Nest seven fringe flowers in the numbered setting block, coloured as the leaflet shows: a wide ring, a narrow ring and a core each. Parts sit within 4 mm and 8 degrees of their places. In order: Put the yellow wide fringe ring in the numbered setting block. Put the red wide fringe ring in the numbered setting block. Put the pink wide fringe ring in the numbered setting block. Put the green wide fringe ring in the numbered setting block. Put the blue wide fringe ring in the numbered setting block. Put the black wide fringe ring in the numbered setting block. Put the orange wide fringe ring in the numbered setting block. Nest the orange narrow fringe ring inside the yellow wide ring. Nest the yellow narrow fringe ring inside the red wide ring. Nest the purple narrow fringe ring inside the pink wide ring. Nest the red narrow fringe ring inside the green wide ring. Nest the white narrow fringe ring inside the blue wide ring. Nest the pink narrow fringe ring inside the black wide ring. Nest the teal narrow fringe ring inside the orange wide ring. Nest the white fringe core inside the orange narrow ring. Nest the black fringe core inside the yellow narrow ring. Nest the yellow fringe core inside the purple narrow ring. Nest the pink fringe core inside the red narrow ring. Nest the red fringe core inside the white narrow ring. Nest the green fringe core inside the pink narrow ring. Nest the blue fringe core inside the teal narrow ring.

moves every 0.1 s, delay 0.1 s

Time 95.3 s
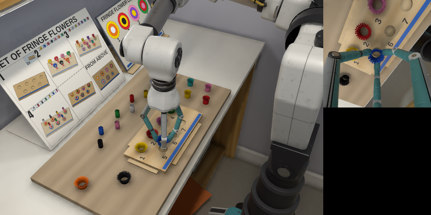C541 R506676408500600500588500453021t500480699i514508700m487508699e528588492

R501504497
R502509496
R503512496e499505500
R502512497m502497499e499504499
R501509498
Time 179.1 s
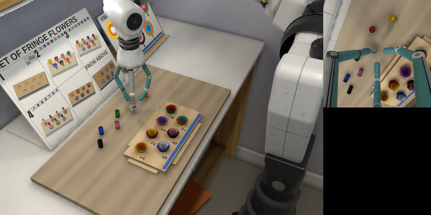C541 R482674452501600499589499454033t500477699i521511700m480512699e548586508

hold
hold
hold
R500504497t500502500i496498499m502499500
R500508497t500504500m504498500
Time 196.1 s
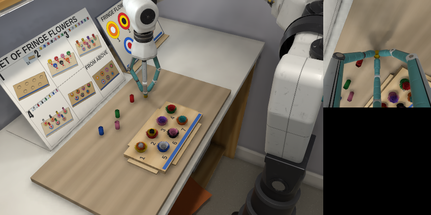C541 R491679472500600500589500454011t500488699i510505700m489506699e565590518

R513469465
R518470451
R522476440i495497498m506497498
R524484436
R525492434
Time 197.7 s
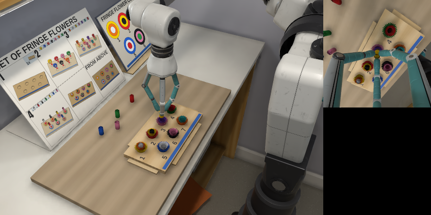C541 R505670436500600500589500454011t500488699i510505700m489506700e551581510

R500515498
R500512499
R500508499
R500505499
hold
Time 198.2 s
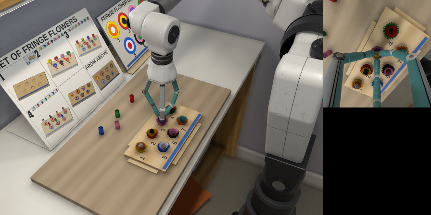C541 R505675436500600500589500454011t500488699i510505700m489506700e550585509

hold
hold
hold
Rt500502500i498499499m503498499
Rt500499500i500500501m500500501
Ri501500500m499501500
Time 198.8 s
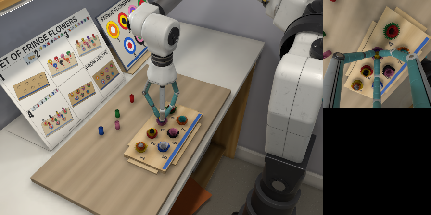C541 R505676436500600500589500454011t500488699i510506700m489506700e550585509

Rt500498500i501501500m498501500
Rt500498500i502501500
Rt500497500i503502500m498501500
Rt500497500i506503500m497502500
Rt500497500
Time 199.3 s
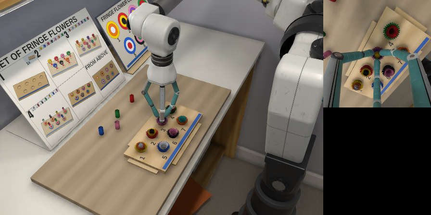C541 R505676436500600500589500454017t500485699i512507700m486508700e550585509

Ri502501500
hold
R499494498
R496486498
R484480497
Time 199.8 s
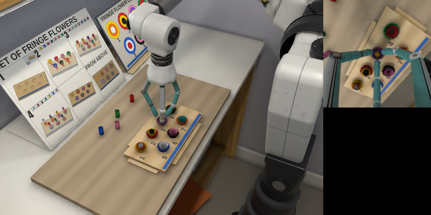C541 R505675436500600500589500454024t500482699i516509700m484509700e550585509

R467479496
R451484494
R440491493
R437499493e467504474
R438506494e467506472
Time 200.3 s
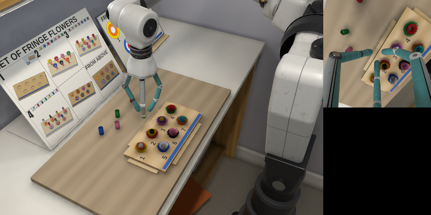C541 R489669434500600500589500454024t500482699i516509700m484509700e543583504

R446512495
R460516495
R475515497
hold
R495504499
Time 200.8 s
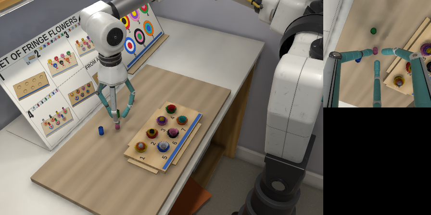C541 R470674432501600500589500454024t500482699i516509700m484509700e532586494

hold
hold
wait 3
R501503499
R501508499
R501511499
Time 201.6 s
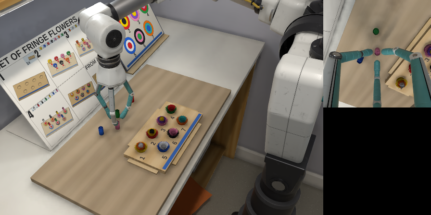C541 R470675432500600500589500454024t500482699i516509700m484509700e532587494

R500510499
R500507499
hold
hold
hold
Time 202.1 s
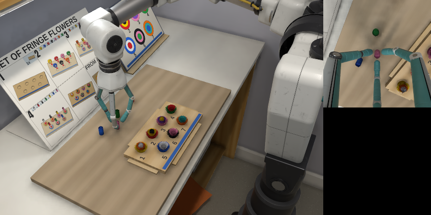C541 R470679432500600500589500454024t500482699i516509700m484509700e531589494

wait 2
Rt500503500i496498500m503498500
Rt500505500i495497500m505497500
Rt500505500i494497499m505497499
Rt500505500i495497499m505497499
Rt500505500i495497500m505497500
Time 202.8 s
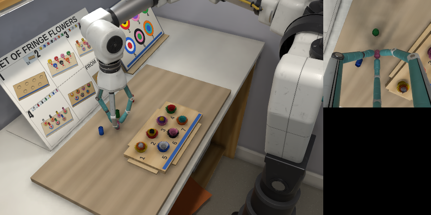C541 R470679432500600500589500454014t500486699i511506700m488507700e531589494

Rt500502499i497498499m503498499
R501497499t500503498i494497497m506497497
R504490500
R509481502i495498498m505497498
R522474507
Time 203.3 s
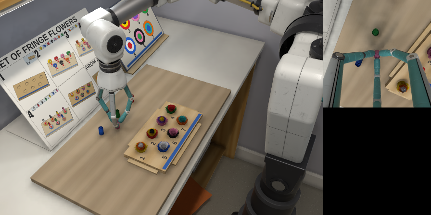C541 R470679432500600500589500454011t500488699i510505699m490506699e532589494

R536471513
R548473518
R556478521
R560484523
R561490523
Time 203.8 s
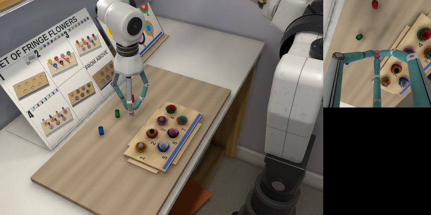C541 R484669438499600500589501454011t500488699i510506699m489506699e543583504

R560495523e551497530
R557500521e551498527
R547504517e543501521
R534507511
R521507505
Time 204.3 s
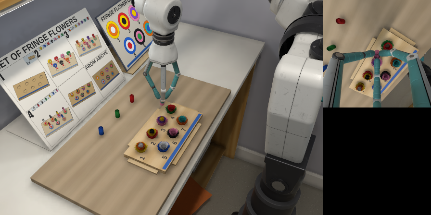C541 R507667448499600500589501454011t500488699i510506699m489506699e563581516

hold
R503501500
hold
hold
hold
hold
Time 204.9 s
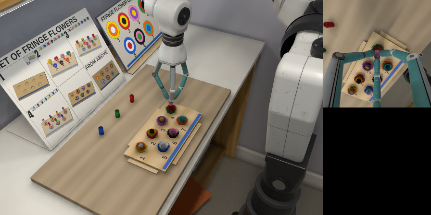C541 R512669450500600500589500454011t500488699i510506699m489506699e567582518

R500505498
R501510498
R501515499
R501515499
R500513498
R500509498
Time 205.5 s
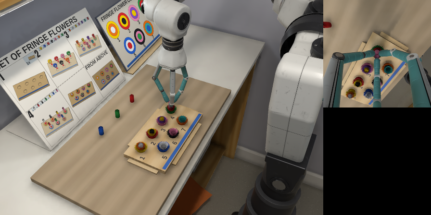C541 R512673450500600500589500454011t500488699i510506699m489506699e566584518

R500505499
hold
hold
hold
hold
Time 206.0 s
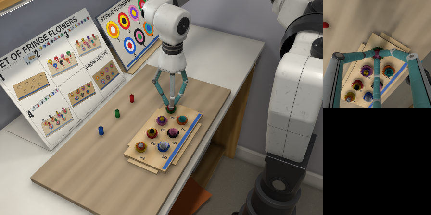C541 R512676450500600500589500454011t500488699i510506699m489506699e566586518

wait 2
Rt500502499i498498499m503499499
Rt500499500i500500501m500500501
Ri501501500m499500500
Rt500498500i501501500m498501500
R500499498t500498500i502501499m498501499
Rt500497500i502501500m498501500
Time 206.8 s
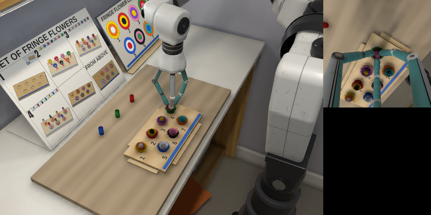C541 R512676450500600500589500454014t500486699i511506700m488507700e566586518

Rt500497500i504502500m497502500
Ri503502500
hold
hold
R498495500
R495487501
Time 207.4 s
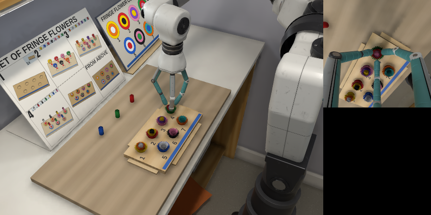C541 R512676450500600500589500454023t500482699i516509699m484509700e566586518

R483482506
R468482514
R454487521
R445494525e482501492
R442500527e478503490
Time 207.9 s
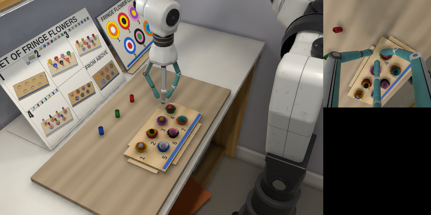C541 R504671454500600500589500454023t500482699i516509699m484509700e564584517

R443505526e475505488
R450509523
R462513518
R475512511
hold
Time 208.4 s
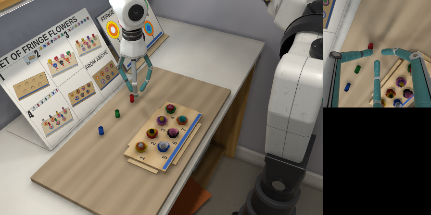C541 R482673464501600500589499454023t500482699i516509699m484509700e555586512

R495502502
hold
hold
R500499499500499500500
R500499498
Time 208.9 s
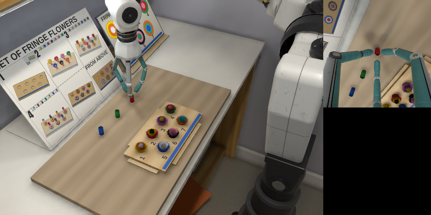C541 R479675466500600500589500454023t500482699i516509699m484509700e553587512

hold
hold
R501504499
R501508499
R501511499
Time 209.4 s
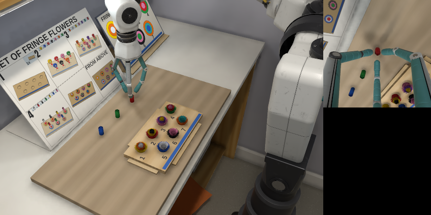C541 R479676465500600500589500454023t500482699i516509699m484509700e553588512

R500510499
hold
R500503499
hold
hold
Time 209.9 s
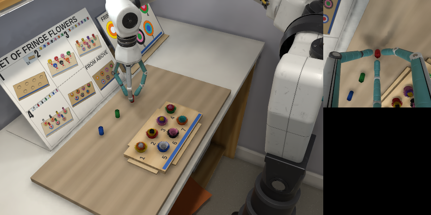C541 R479679466500600500589500454023t500482699i516509699m484509700e553590512

hold
Rt500502500i498499500m502499500
Rt500504500i496498500m504498500
Rm504498500
Rt500504500i496498500m504497500
Rt500504500i496498500m504497500
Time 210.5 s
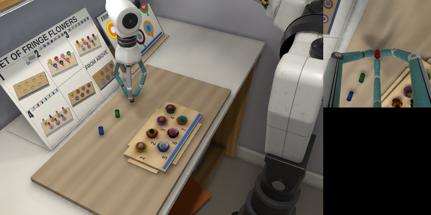C541 R479679466500600500589500454015t500486699i512507699m488507699e553590512

Ri496498500m504497500
Rt500502499i497498498m504498498
Rt500503498i495497497m506497497
R501497498t500503499i495497498
R503489494m505498498
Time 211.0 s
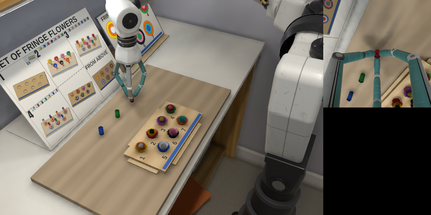C541 R479679466500600500589500454011t500488699i511506699m490506699e553590512

R506480487
R513473472
R520471457
R525474444
R528479438e486485489
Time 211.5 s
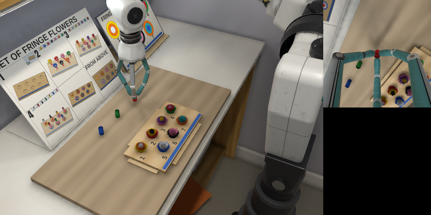C541 R483671457500600500589500454011t500488699i511506699m490506699e552586511

R530485435e482487486
R531489434e479487483
R532492433
R532495433m504497499
R531499434
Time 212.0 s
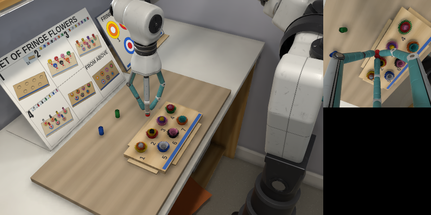C541 R495666431500600500589501454011t500488699i511506699m490506699e544580505

R529503437
R524507448
R518510461
R512508477
hold
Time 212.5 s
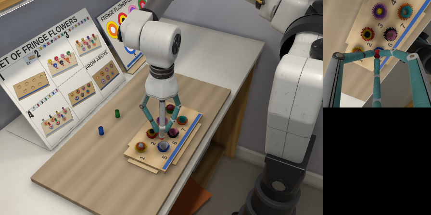C541 R505668410500600501589500454011t500488699i510506699m490506700e532579493

hold
R501500498
hold
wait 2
R500505498
R499511497
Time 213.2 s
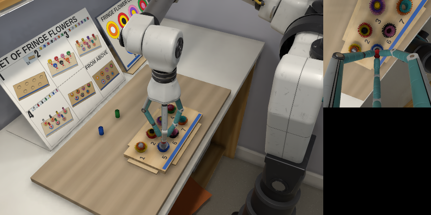C541 R506669408500600500589500454011t500488699i510506699m490506700e531580491

R499515497
R499515497
R500512498
R500509498
R500505499
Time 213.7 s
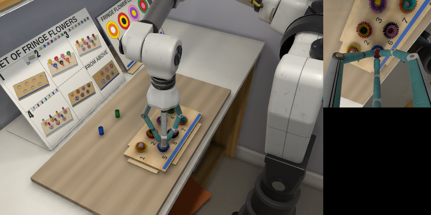C541 R506674407500600500589500454011t500488699i510506699m490506700e529583491

hold
Ri496497498
hold
hold
hold
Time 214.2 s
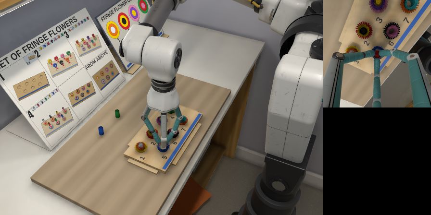C541 R506676408500600500589500454011t500488699i510506699m490505700e529584491

hold
R501500499
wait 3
Rt500502499i498498499m502499499
Rt500501500i500500501m500500501
Rt500499500i501501500m499500500
Rt500498500i501501500m498501500
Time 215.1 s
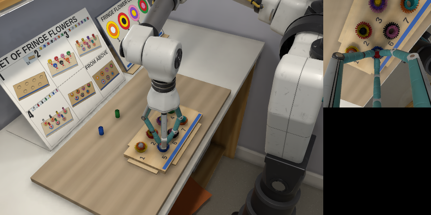C541 R506676408500600500589500454013t500487699i511506700m489506700e529584491

Rt500497500i502501500
Rt500497500i503501500m497502500
Rt500497500i503502500m496502500
Rm497502500
hold
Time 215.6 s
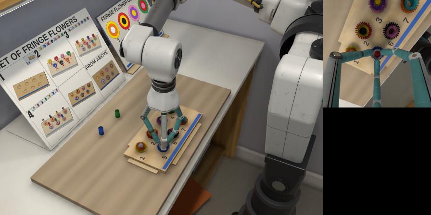C541 R506676408500600500589500454022t500483699i515508699m485508700e529584491

hold
R499495501i501500500
R495487505
R485481516
R472481529e517490516
R460486540500501500500
R453491547
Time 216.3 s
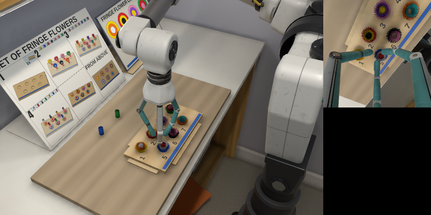C541 R502672412500600500589500454023t500482699i516509700m484509700e532582493

R451496550
R450500551
R451504550
R451507550
R457511544
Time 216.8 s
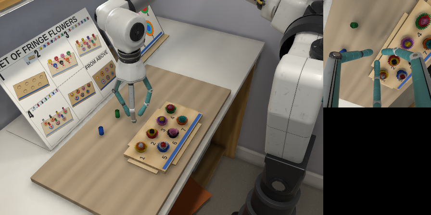C541 R482670432501600499589499454023t500482699i516509700m484509700e538583499

R467514534
R478512522
R489508510
hold
hold
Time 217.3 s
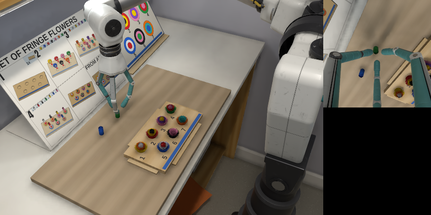C541 R469675445501600500589499454023t500482699i516509700m484509700e537588500

R500499499
hold
R500499499
R500504500
R500508500
R500511500
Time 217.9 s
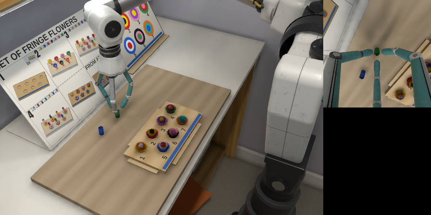C541 R469676446500600500589500454023t500482699i516509700m484509700e537588500

R500510499
hold
hold
hold
hold
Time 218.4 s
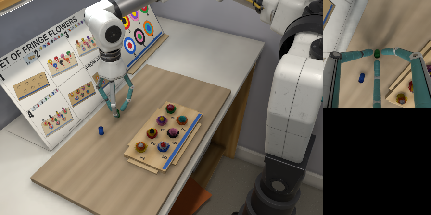C541 R468679446500600500589500454023t500482699i516509700m484509700e537590500

Rt500502500i497499500m503498500
Rt500504500i495498500m505497500
Rt500504500m505497500
Rt500504500i496497500m505497500
Rt500504500i496497500m505497500
Rt500501500i499499500m502499499
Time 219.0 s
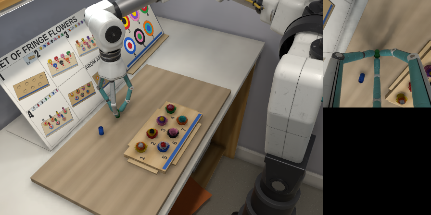C541 R468679446500600500589500454012t500487700i511506700m490506700e537590500

Rt500504498i494497497m506497497
hold
R501498499
R505490497t500503499
R511480493
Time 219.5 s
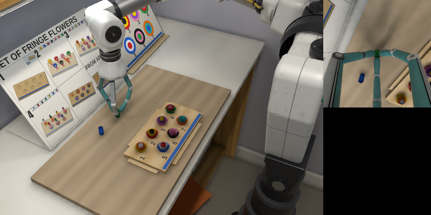C541 R469679446500600500589500454011t500487699i510506699m490505700e537590500

R525472485e510480506
R539470478e514479509
R551473472e516480510
R558479468
R561485466
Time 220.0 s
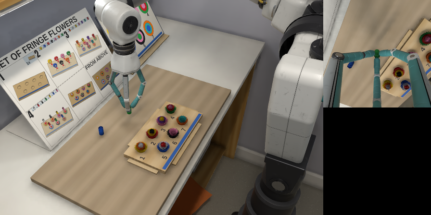C541 R481669439499600500589501454011t500487699i510506699m490505700e541583502

R562490465
R562496466
R560500467
R550505473e500497499
R537509479
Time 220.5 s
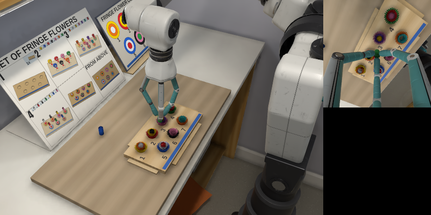C541 R506667426499600500589501454011t500487699i510506699m490505700e544579504

R521508487
hold
R504501497
hold
hold
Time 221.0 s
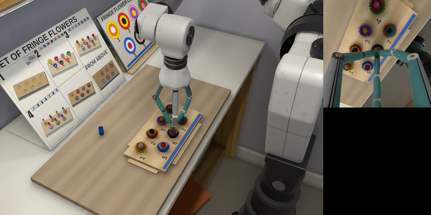C541 R514669422500600500589500454011t500487699i510506699m490505700e543579503

hold
R501505498
R502511498i496496498m505497498
R502515498
R502515498
R501512498
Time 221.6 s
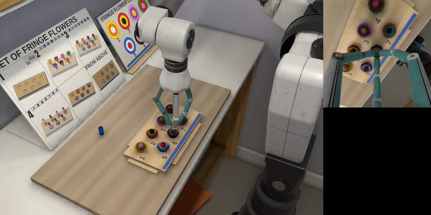C541 R514672422500600500589500454011t500487699i511506699m491505699e543581503

R501509498
R500505499
Ri495498498
hold
hold
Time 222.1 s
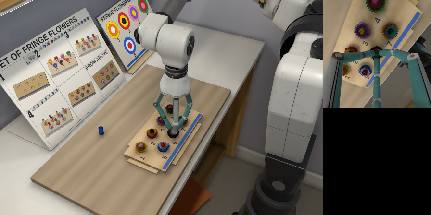C541 R514676422500600500589500454011t500487699i511506699m491505699e542583503

Ri496498499m504498499
Rt500501500i499499500m501499500
Rt500499500i501500500m499500500
Rt500498500i501500500m499501500
Rt500498500i502501500m498501500
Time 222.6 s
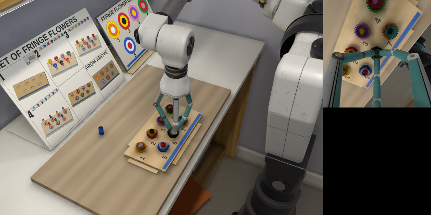C541 R514676422500600500589500454013t500486699i511506699m490505700e542583503

Rt500498500i502501500m498501500
Rt500497500i503502500m495503500
hold
hold
Ri501501500
